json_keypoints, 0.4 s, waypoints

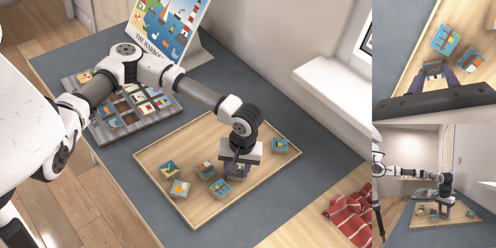R 662 -223 31, 0 0 -100, -60 80 0, 44. Base. Camera 100 -552 982, 47 44 -76, 71 -71 3
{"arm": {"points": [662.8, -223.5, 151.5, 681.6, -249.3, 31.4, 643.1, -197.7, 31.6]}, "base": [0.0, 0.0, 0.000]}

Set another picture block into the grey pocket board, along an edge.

{"arm": {"points": [662.8, -223.5, 161.5, 678.5, -245.1, 41.4, 646.2, -201.8, 41.5]}}
